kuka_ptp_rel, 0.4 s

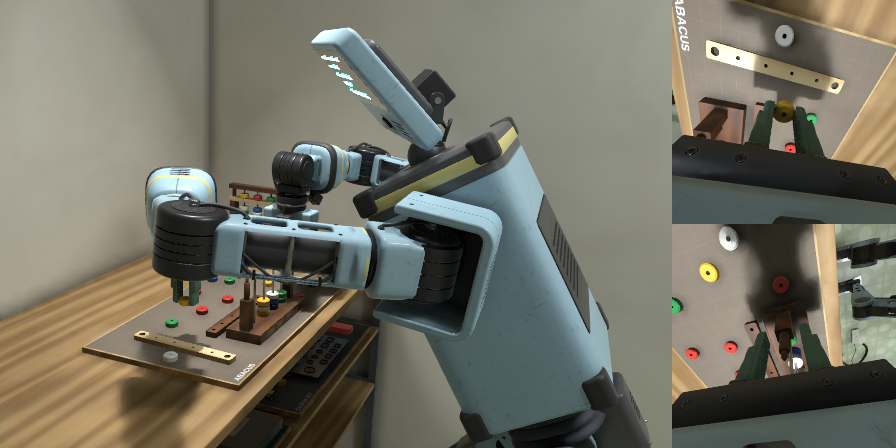R joints 123 32 -84 115 94 -95 -4, 440 -102 114, 0 1 -100, -100 5 0, 38. L joints 128 34 -94 96 95 -89 -29, 539 155 105, 1 0 -100, 100 -1 1, 24. Torso joints 347. Base. Camera -96 1141 573, 32 -91 -26, -94 -34 5

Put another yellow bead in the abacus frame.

R: PTP_REL {A1 -2.64, A2 14.19, A3 -1.31, A4 5.81, A5 -2.81, A6 1.92, A7 -6.68}
L: PTP_REL {A1 4.66, A2 -7.51, A3 2.83, A4 5.49, A5 5.23, A6 -2.45, A7 13.35}
L: GRIP(0.0)
SET_torso({t1 -0.9})
